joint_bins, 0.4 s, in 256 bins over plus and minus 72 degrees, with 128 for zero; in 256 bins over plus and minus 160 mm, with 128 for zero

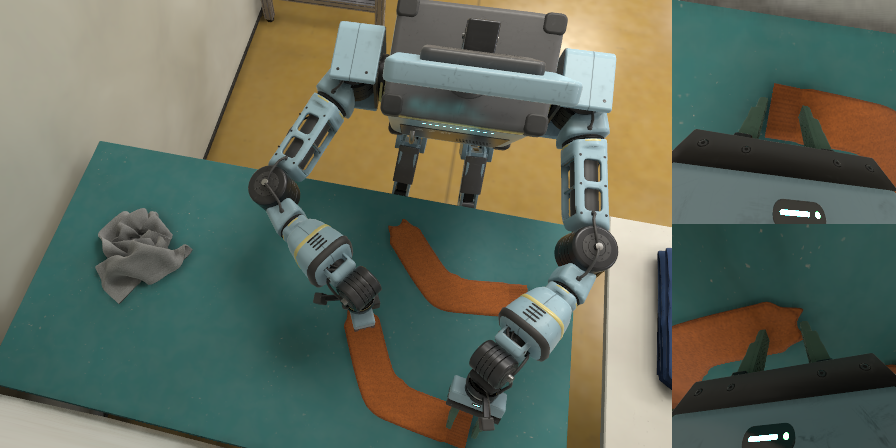R joints 103 28 -75 86 76 -97 121, 563 -149 849, -2 0 -100, -91 -41 2, 45. L joints 108 13 -82 50 62 -59 32, 766 119 849, 52 -9 -85, -16 -99 0, 45. Torso joints 376. Base. Camera 901 -79 2106, -40 -12 -91, -21 98 -4

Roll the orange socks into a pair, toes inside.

125 127 127 126 125 131 126 104 125 126 128 123 127 131 126 104 128 128 128 128
